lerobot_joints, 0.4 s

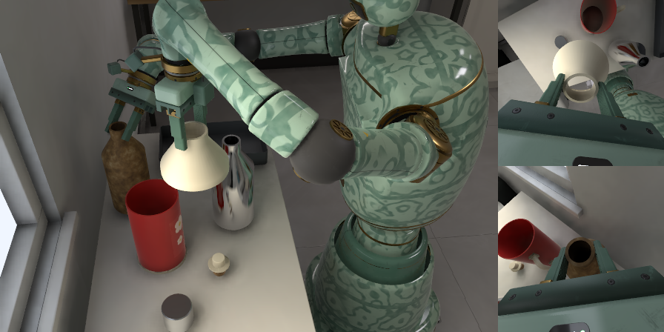R joints 88 16 -60 63 -123 71 -37, 719 -17 971, 42 60 -68, 82 -57 1, 44. L joints 136 39 -93 81 -126 148 137, 516 246 1163, -1 1 -100, -48 -88 0, 56. Torso joints 232. Base. Camera 441 942 1688, -3 -75 -66, -100 4 0
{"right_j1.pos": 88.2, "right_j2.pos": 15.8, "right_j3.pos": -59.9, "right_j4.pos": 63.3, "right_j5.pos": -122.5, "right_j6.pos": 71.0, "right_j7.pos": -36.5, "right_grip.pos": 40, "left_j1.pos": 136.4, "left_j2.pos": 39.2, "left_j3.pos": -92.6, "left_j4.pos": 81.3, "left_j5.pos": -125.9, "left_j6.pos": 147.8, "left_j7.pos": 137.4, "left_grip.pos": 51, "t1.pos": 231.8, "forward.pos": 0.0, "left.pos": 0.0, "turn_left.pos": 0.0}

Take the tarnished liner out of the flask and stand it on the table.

{"right_j1.pos": 87.8, "right_j2.pos": 15.9, "right_j3.pos": -60.0, "right_j4.pos": 63.7, "right_j5.pos": -122.6, "right_j6.pos": 70.6, "right_j7.pos": -36.4, "right_grip.pos": 71, "left_j1.pos": 136.6, "left_j2.pos": 39.2, "left_j3.pos": -92.6, "left_j4.pos": 81.4, "left_j5.pos": -125.9, "left_j6.pos": 147.9, "left_j7.pos": 137.4, "left_grip.pos": 42, "t1.pos": 231.6, "forward.pos": 0.0, "left.pos": 0.3, "turn_left.pos": 0.0}
